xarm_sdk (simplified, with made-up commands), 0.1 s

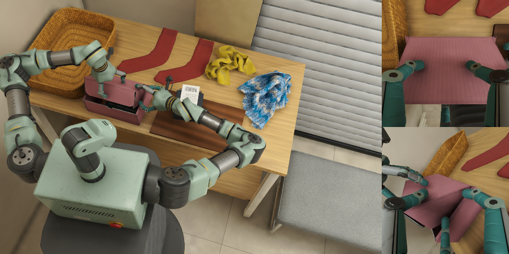R 507 -2 936, 42 84 -34, 6 -40 -92, 76, tips 0 -46 147, 40 23 147, -39 23 146. L 506 137 966, 18 -3 -98, 37 -92 10, 93, tips 0 53 146, 47 -27 146, -48 -28 146. Base. Camera -284 -287 2128, 49 5 -87, 16 -99 4
right.set_servo_cartesian([507.1, -1.7, 935.5, -110.2, -12.8, -21.9])
right.set_gripper_position(454)
right.move_thumb(0.0, -46.3, 147.0)
right.move_index(39.9, 22.9, 146.5)
right.move_middle(-39.4, 22.6, 146.4)
left.set_servo_cartesian([505.6, 137.5, 965.7, 174.4, -9.2, 22.9])
left.set_gripper_position(556)
left.move_thumb(0.0, 53.1, 146.4)
left.move_index(46.8, -27.3, 146.4)
left.move_middle(-48.5, -28.5, 146.1)
base.move(0.0, 0.0, 0.0)

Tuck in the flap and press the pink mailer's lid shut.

right.set_servo_cartesian([508.1, -3.4, 927.7, -110.9, -13.3, -21.9])
right.set_gripper_position(530)
right.move_thumb(0.0, -46.0, 146.5)
right.move_index(40.2, 23.0, 146.6)
right.move_middle(-47.3, 44.6, 144.5)
left.set_servo_cartesian([508.1, 138.0, 961.8, 175.4, -7.6, 22.7])
left.set_gripper_position(464)
left.move_thumb(0.0, 53.4, 146.4)
left.move_index(46.8, -26.2, 146.4)
left.move_middle(-42.5, -24.5, 146.6)
base.move(0.0, -0.1, 0.0)
